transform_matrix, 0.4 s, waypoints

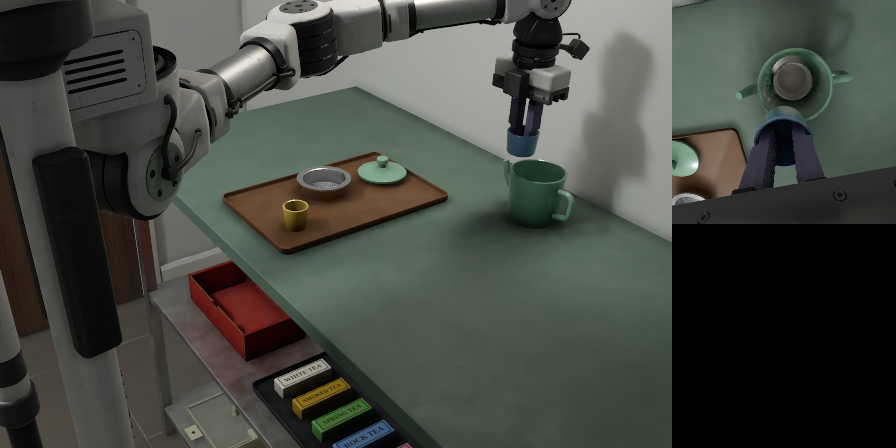R 901 -40 149, -1 0 -100, -6 -100 0, 18. Base. Camera -69 -677 628, 58 65 -50, 75 -66 1
matrix: 0.998 -0.061 -0.005 0.901 -0.061 -0.998 0.004 -0.040 -0.005 -0.004 -1.000 0.149; gripper: 0.018
base: 0.000 0.000 0.000

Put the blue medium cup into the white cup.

matrix: 0.998 -0.067 0.003 0.927 -0.067 -0.998 0.006 -0.061 0.002 -0.007 -1.000 0.130; gripper: 0.020
